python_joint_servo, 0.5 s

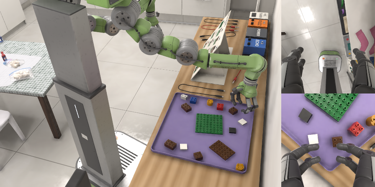R joints 65 38 22 28 134 117 13, 289 -698 48, -15 7 -99, 45 89 -1, 40, tips 18 -28 131, 18 28 131, -18 28 131, -18 -28 131. L joints -16 23 27 59 126 140 -128, 580 51 107, 0 0 -100, 0 -100 0, 126, tips 18 74 147, 18 -74 147, -18 -74 147, -18 74 147. Torso joints 743. Base. Camera -808 -1023 1068, 58 51 -64, 61 -79 -9
right.servo_j([1.127, 0.668, 0.379, 0.490, 2.346, 2.048, 0.221])
right.gripper.move(0.040)
right.move_thumb(0.018, -0.028, 0.131)
right.move_index(0.018, 0.028, 0.131)
right.move_middle(-0.018, 0.028, 0.131)
right.move_ring(-0.018, -0.028, 0.131)
left.servo_j([-0.282, 0.405, 0.469, 1.029, 2.200, 2.445, -2.231])
left.gripper.move(0.126)
left.move_thumb(0.018, 0.074, 0.147)
left.move_index(0.018, -0.074, 0.147)
left.move_middle(-0.018, -0.074, 0.147)
left.move_ring(-0.018, 0.074, 0.147)
torso.move(0.743)
base.move(0.000, 0.000, 0.000)

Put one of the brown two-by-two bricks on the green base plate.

right.servo_j([1.133, 0.339, 0.609, 0.740, 2.423, 2.091, 0.102])
right.move_index(0.018, 0.027, 0.131)
right.move_middle(-0.018, 0.027, 0.131)
right.move_ring(-0.018, -0.027, 0.131)
left.servo_j([-0.283, 0.407, 0.467, 1.028, 2.200, 2.444, -2.229])
